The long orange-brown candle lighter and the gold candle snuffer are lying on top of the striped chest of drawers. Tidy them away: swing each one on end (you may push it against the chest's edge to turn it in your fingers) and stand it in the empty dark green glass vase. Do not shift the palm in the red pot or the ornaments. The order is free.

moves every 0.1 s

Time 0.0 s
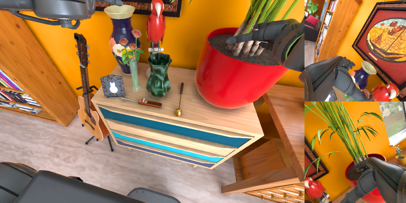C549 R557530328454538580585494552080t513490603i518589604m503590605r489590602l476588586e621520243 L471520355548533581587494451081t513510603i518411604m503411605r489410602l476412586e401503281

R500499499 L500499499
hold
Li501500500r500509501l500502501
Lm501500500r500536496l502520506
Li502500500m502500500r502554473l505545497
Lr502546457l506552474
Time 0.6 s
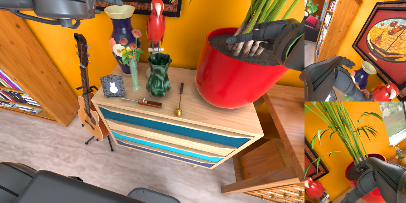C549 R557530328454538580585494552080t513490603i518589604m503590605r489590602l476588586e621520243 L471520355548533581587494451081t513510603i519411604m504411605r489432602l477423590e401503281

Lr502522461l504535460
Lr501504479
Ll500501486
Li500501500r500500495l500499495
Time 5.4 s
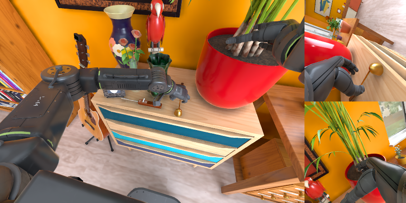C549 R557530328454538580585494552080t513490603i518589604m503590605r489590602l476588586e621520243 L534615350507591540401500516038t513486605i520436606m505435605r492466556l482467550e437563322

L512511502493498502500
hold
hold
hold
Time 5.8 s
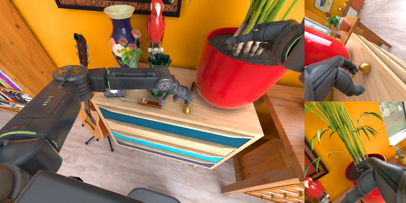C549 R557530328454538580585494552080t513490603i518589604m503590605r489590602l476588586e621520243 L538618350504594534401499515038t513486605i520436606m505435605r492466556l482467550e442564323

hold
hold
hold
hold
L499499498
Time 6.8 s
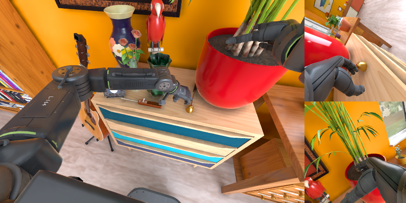C549 R557530328454538580585494552080t513490603i518589604m503590605r489590602l476588586e621520243 L538618350504594534401499515038t513486605i520436606m505435605r492466556l482467550e441564323

L516476494503507497500
L529482500504511495500
L537498510505511495500
L537513517503508496500
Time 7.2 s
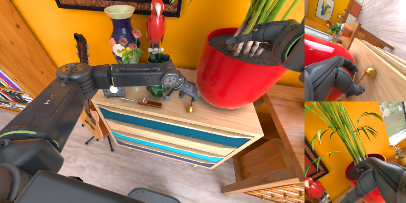C549 R557530328454538580585494552080t513490603i518589604m503590605r489590602l476588586e621520243 L546611350512592537403503525038t513486605i520436606m505435605r492466556l482467550e447563324

L529519518502504497500
L519516513
L508509507
hold
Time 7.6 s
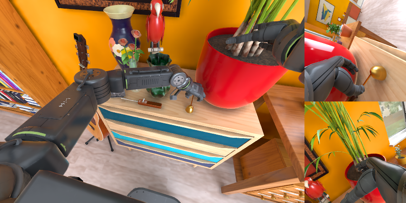C549 R557531328454538580585494552080t513490603i518589604m503590605r489590602l476588586e621520243 L554617355515591538404504529038t513486605i520436606m505435605r492466556l482467550e456567323

hold
hold
hold
L500507501t500498500i500502500m500501500
L501514503500499500500t500489498i500506499m500505499r500500499l500500499
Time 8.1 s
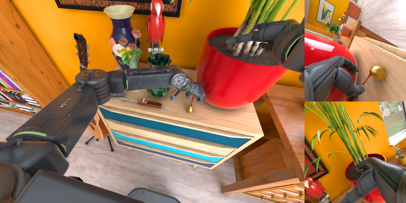C549 R557530328454538580585494552080t513490603i518589604m503590605r489590602l476588586e621520243 L554617356516591538404505528037t513486605i520436606m505435605r492466556l482467550e456568323

L501520504t500497500i500502500m500502500r500500499l500501500
L500522503t500492499i500505499m500504499l500500499
L500520501t500504500i500499500m500500501r500500501l500500501e505509497
L499516500t500503500r500500501
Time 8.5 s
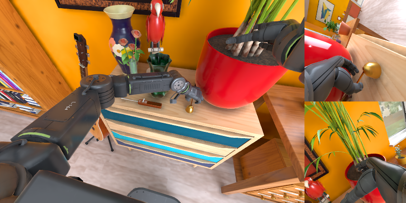C549 R557530328454538580585494552080t513490603i518589604m503590605r489590602l476588586e621520243 L555625357515591538404505528026t513479604i520441605m505439605r492467555l482467549e458572322

L499509499
L499504500
hold
hold
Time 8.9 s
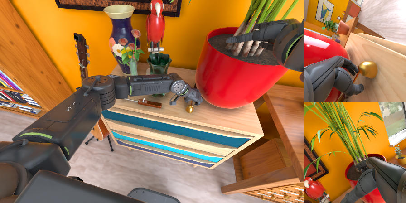C549 R557530328454538580585494552080t513490603i518589604m503590605r489590602l476588586e621520243 L555627357515591538404505528031t513483604i520439605m505438606r492467556l482467550e459573322

hold
Lt500498500i500502500m500504499
Lt500496500i500504500m500506499
hold
Lt500497500i500504500m500505500
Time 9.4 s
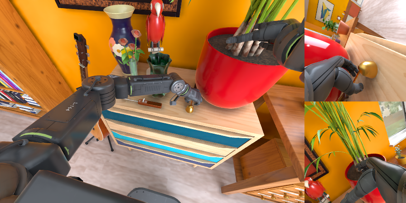C549 R557530328454538580585494552080t513490603i518589604m503590605r489590602l476588586e621520243 L555627357515591538404504528024t513480604i520442605m505443605r492467556l482467550e459573322

Lt500497500i500504500m500504500
Lt500497500i500504500m500504500
Lt500497500i500504500m500505500
Lt500497500i500504500m500504500
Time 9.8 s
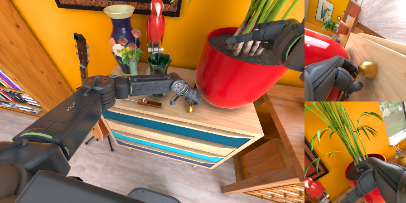C549 R557530328454538580585494552080t513490603i518589604m503590605r489590602l476588586e621520243 L555627357515591538404504528017t513477604i520447605m505448605r492467556l482467550e459573322

Lt500497500i500505500m500504500
Lt500497500i500505500m500505500
Lt500497500i500505500
Lt500496500i500505500m500505500
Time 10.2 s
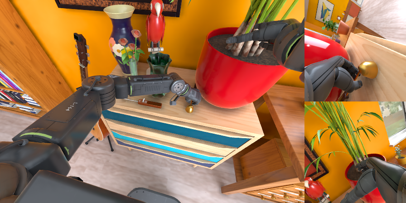C549 R557530328454538580585494552080t513490603i518589604m503590605r489590602l476588586e621520243 L555627357515591538404504528008t513473604i520452605m505453605r492467556l482467550e459573322

Li500505500m500505500
Lt500496500i500505500
Lt500496500
Lt500498500
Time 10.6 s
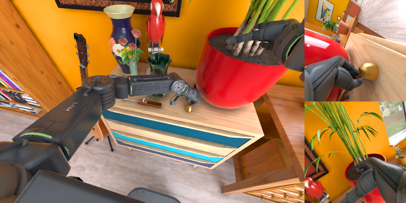C549 R557530328454538580585494552080t513490603i518589604m503590605r489590602l476588586e621520243 L555627357515591538404504528000t513470604i520457606m505457606r492467556l482467550e459573322

Lt501488496i498507497m499507496r500500498l501500499
Lt502480491i497510495m499512493l501500498
L498498498r500500497
L494491493t502482492i498509496l501500498
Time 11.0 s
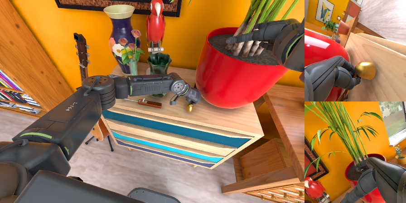C549 R557530328454538580585494552080t513490603i518589604m503590605r489590602l476588586e621520243 L555627357515591538404505528000t512464603i519460605m504462603r492467554l482467549e459573322

L488482488501500499500i498510496r500500497l501500498
L483471481m500507496
L479463478500499499500t503483491i496510495m500508495r500500498l500500498
L478458476500498500500t503478488i495512494m500509494r500500498l500500498
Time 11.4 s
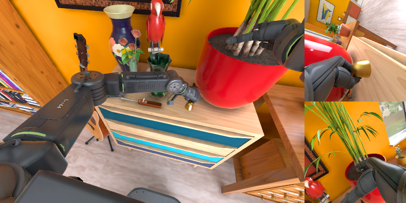C549 R557530328454538580585494552080t513490603i518589604m503590605r489590602l476588586e621520243 L550619352516591539404505527000t514462602i521460605m505463603r492467551l483467547e451568323

L478455477499497500500t504474484i494514492m498511492r500500498e472474503
L480454478499495500500t504471481i494517491m498512491r500500498l500500498
L482453480499495500500t506469478i492519489m498516489r500499498
L486457484500494500500t506467475i492520488m497517488l500499498
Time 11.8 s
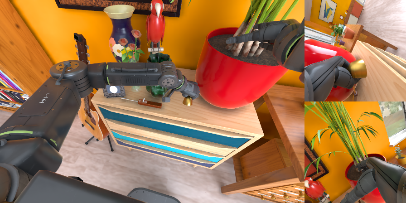C549 R557530328454538580585494552080t513490603i518589604m503590605r489590602l476588586e621520243 L543604345514591539403506522000t513460601i520461605m505464602r492467549l482467544e442560324

L490464488500495501500i492521487
L494477493t507472478i491520487m498512491r500499499
Lt507472479i492519488m498511493l500499499
hold
